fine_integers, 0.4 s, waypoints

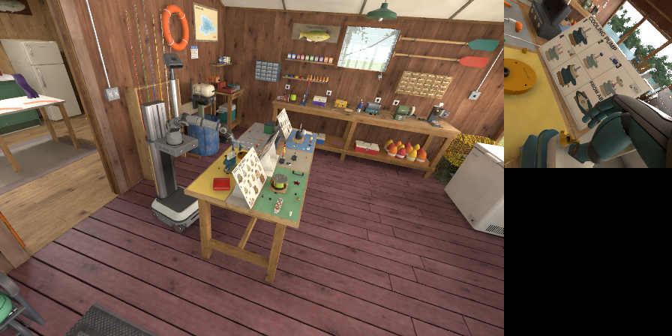R 645 137 185, 0 0 -100, 81 59 0, 36, tips 13 15 104, 18 64 106, 3 64 105. Base. Camera 1502 -1217 998, -39 76 -52, 86 50 8
64524,13722,18522,14234,27992,-3,3620,1332,1490,10439,1782,6360,10557,344,6380,10507,0,0,0

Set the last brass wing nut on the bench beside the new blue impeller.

62328,13801,18111,10998,29398,-36,2407,1295,2140,10389,1780,5745,10507,347,5676,10506,3,-4,-1
